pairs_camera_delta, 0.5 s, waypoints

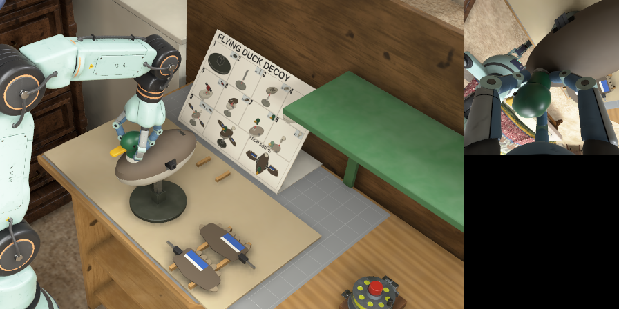R -226 -14 1556, -28 78 56, 91 40 -11, 36, tips 0 -29 146, 20 11 145, -22 14 146. Base. Camera 1268, 6 -75 -66

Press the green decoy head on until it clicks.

position x=+0 y=+0 z=+1 rotation rx=+0.4 ry=+0.3 rz=-0.4 grip=+31 thumb thumb_x=+0 thumb_y=-11 thumb_z=+1 index index_x=+19 index_y=+12 index_z=+2 middle middle_x=-12 middle_y=+6 middle_z=+1 | base forward=+0 left=+0 turn_left=+0.0
